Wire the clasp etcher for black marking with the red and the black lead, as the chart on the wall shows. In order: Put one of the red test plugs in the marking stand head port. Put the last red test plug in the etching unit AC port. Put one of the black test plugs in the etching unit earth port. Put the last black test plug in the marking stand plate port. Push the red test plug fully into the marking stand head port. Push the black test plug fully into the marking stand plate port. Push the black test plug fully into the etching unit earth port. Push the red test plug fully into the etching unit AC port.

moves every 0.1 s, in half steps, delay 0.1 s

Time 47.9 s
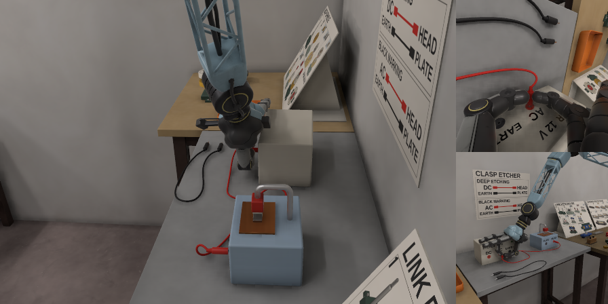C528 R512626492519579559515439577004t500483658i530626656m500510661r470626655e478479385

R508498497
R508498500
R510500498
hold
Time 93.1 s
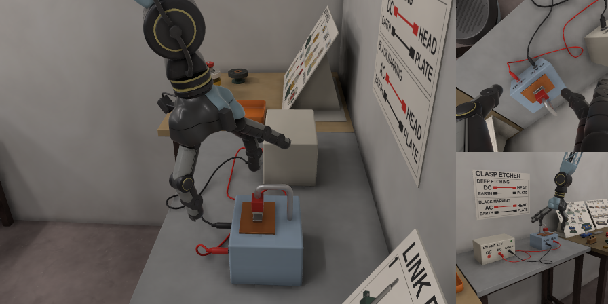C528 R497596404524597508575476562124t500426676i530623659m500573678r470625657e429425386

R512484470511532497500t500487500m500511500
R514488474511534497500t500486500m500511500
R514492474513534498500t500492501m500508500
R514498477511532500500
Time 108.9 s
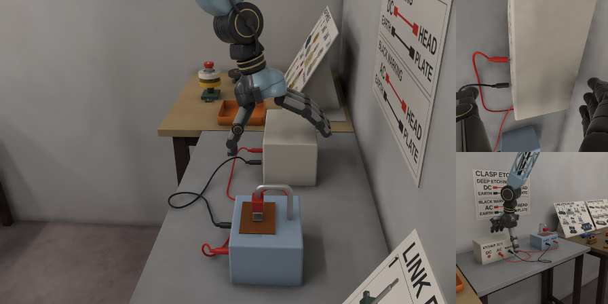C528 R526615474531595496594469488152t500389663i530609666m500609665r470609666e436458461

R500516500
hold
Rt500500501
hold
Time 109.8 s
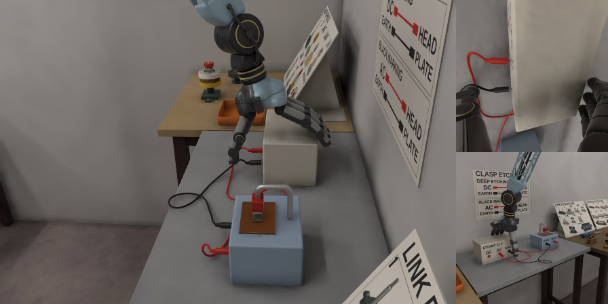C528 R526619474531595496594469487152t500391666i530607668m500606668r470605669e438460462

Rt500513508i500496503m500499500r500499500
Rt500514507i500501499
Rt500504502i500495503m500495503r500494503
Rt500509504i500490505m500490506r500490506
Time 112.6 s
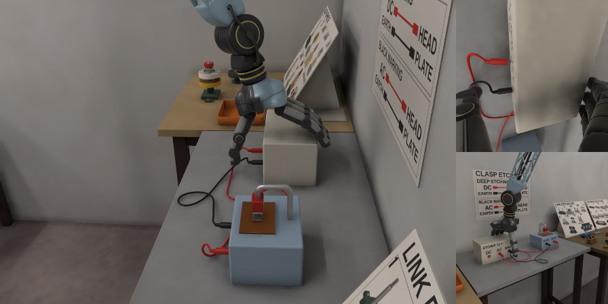C528 R526618474531595496594469487152t500389664i530609666m500609665r470610666e437460462

R500458503i500501500r500499500
R502450518i500499501m500499501r500498501
R505452535
R508464549t500501500
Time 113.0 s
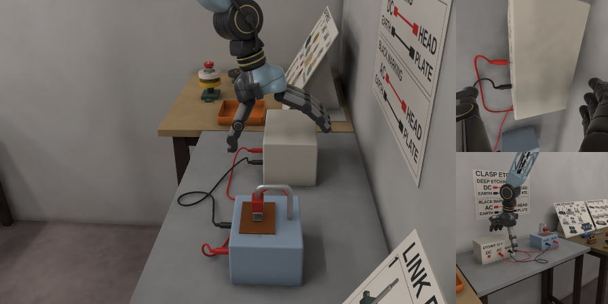C528 R527609478531595496594469488152t500388663i530610665m500610665r470609666e433455461

R508476555
R508488549
R505496535
R503500517
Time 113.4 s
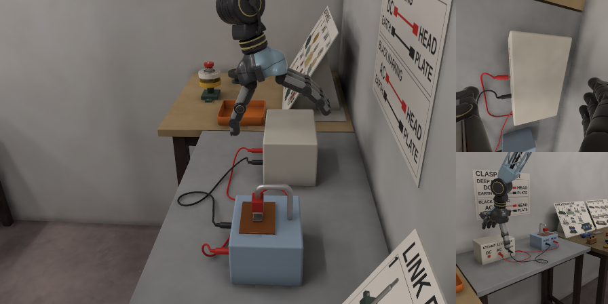C528 R528605488531595496594469487152t500389663i530610665m500610665r470609666e430456465

hold
hold
hold
R499516501
R500534503
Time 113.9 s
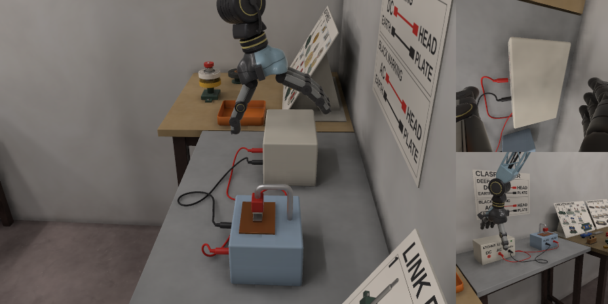C528 R528606489531595496594469487152t500389663i530610665m500610665r470609666e430458466

R501546501499500499500
R500546500
R500540500
R500530500
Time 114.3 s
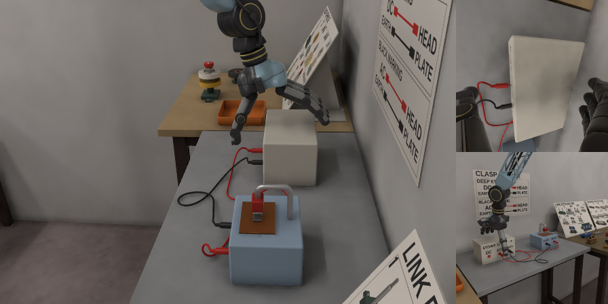C528 R528615490531595495594468488152t500389663i530609665m500610665r470609666e433464470

R500516500
hold
hold
hold
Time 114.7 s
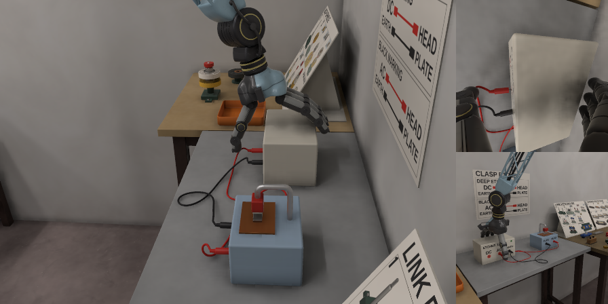C528 R528618490531595496594468488152t500389663i530609665m500610665r470609666e434465470

R499502499t500499499i500498501m500499501r500499501
R499504499t500502502i500495504m500495504r500496504
R500504500t500506505i500492506m500492506r500492506
Rt500509507i500490507m500489507r500489507
Rt500511508i500488508m500488508r500492505
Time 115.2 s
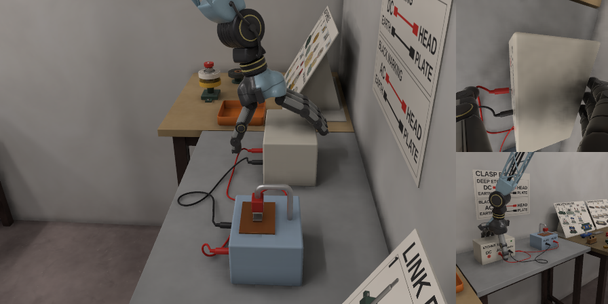C528 R528619490532595496594468488152t500391665i530605669m500605669r470605669e434465470

R499502499t500512508i500501499m500501499r500499500
Rt500512508r500501499
Rt500514506
Rt500515504
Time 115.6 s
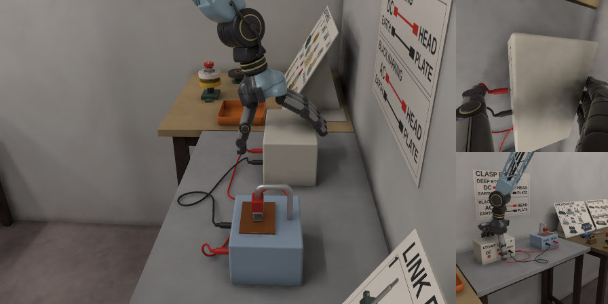C528 R528619490532595496594468488152t500401673i530605669m500605669r470605669e434465470

Rt500509503i500497501m500498501r500497501
Rt500511505i500493504m500494504r500493504
Rt500519509i500488506m500489506r500488506
Rt500528510i500486507m500486507r500485507
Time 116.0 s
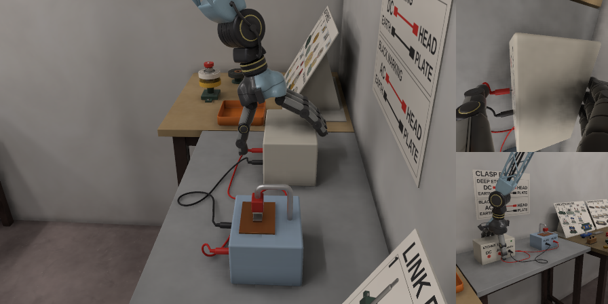C528 R528619490531595496594469488152t500404673i530604669m500605669r470605669e434465470

Ri500487506m500487506
Rt500526508
Rm500489505
Ri500489505
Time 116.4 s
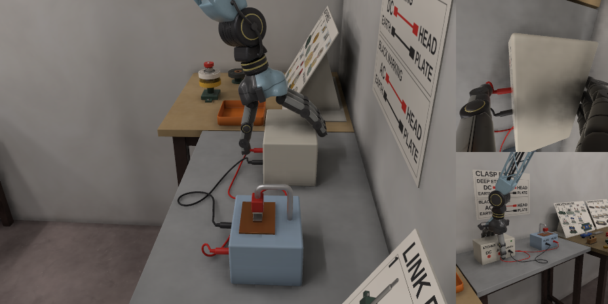C528 R528618490531595496594469487152t500409676i530601671m500602671r470602671e435465470

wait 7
R499504499
R499502499t500514504i500493503m500493503r500492503
Rt500495497i500501499m500501499r500501499
Rt500482489i500507496m500507496r500507496
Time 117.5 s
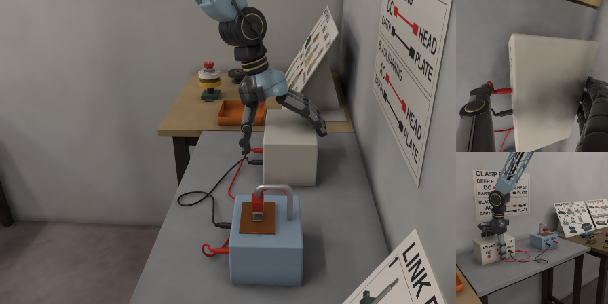C528 R529618490530595496594469487152t500409676i530601671m500601671r470601671e435465469

Rt500480487i500508495m500508495r500508495
R497496500t500481487i500507495m500507495r500507495
R500478500t500491494i500503498m500503498r500503498
R499458499501500499500t500497498
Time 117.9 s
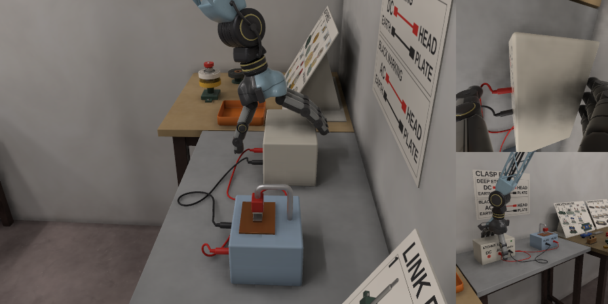C528 R528618490531595496594468488152t500389664i530609666m500609666r470609666e433464470

R494438494506498500500
R487426490511498500500m500499500r500499500
R474420481516498501500
R460418475518498501500
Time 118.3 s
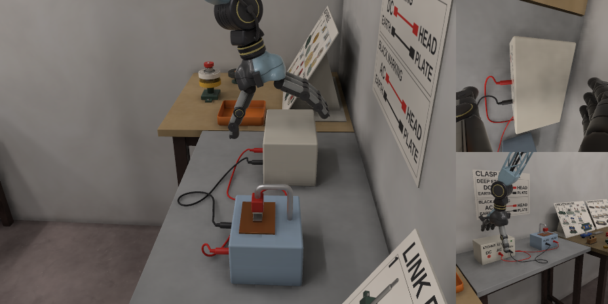C528 R526604488532595501594468487152t500388663i530609666m500609666r470609666e430450459

R453418471518496501500
R453420471516496501500
R457428475513498501500
R461438479509500503500
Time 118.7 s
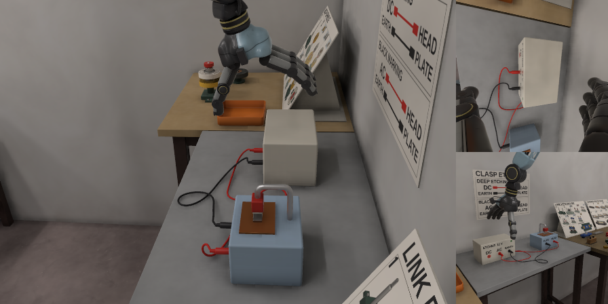C528 R517586483533594514594469485152t500388663i530609666m500609666r470609666e423433440

R470452482507500504500
R477464486506498503500
R489480492
R496494499501500501500
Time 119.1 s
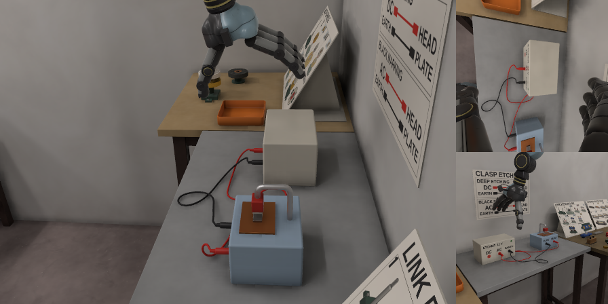C528 R511577479532593519594471484152t500388663i530609666m500609666r470609665e418427431

hold
hold
hold
hold
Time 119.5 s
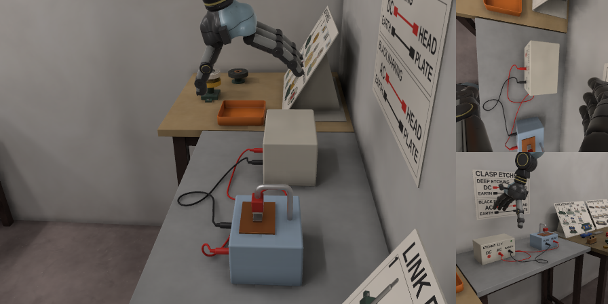C528 R510577479531593519595471484152t500388663i530609666m500609666r470609665e419427431

hold
hold
hold
hold
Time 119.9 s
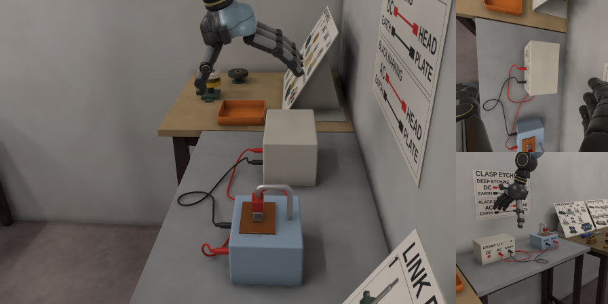C528 R510577479531593519595472484152t500388663i530609666m500609666r470609665e419427431

hold
hold
hold
hold
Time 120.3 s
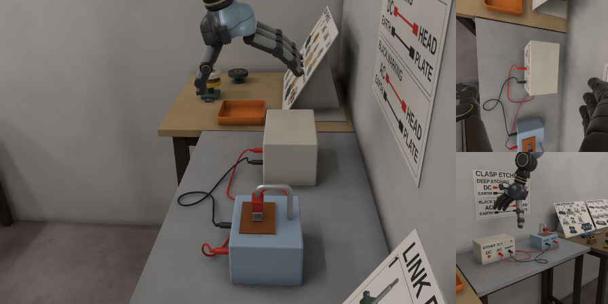C528 R510577479531593519595472484152t500388663i530609666m500609666r470609665e419427431

done
